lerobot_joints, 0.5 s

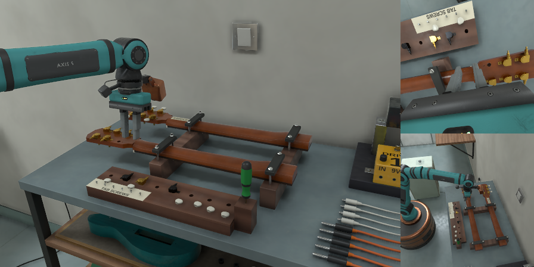R joints 22 14 81 -3 94 -19, 713 -275 121, -17 1 -99, 4 100 0, 26. Base. Camera -72 -845 555, 83 37 -42, 39 -92 -4
{"j1.pos": 21.9, "j2.pos": 14.2, "j3.pos": 80.5, "j4.pos": -3.1, "j5.pos": 94.4, "j6.pos": -19.4, "grip.pos": 24, "forward.pos": 0.0, "left.pos": 0.0, "turn_left.pos": 0.0}

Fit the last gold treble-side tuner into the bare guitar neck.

{"j1.pos": 30.4, "j2.pos": 7.4, "j3.pos": 91.7, "j4.pos": -1.2, "j5.pos": 82.2, "j6.pos": -27.7, "grip.pos": 24, "forward.pos": -0.2, "left.pos": 0.0, "turn_left.pos": 0.0}
